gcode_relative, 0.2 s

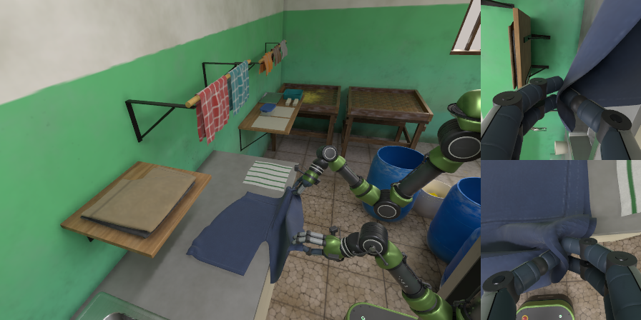R 608 -212 1046, 51 0 -86, 0 -100 0, 0, tips 0 -7 142, 12 9 145, -12 8 145. L 550 141 1130, 99 0 -13, -13 0 -99, 0, tips 0 6 146, 12 -6 147, -12 -7 147. Base. Camera 517 699 1838, 31 -77 -56, -94 -34 -5

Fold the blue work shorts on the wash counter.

T1 G91 G1 X8.2 Y0.7 Z5.2 A0.0 B0.3 C0.0 S0.0
T2 G91 G1 X16.6 Y1.1 Z9.8 A0.0 B0.5 C0.4 S0.0
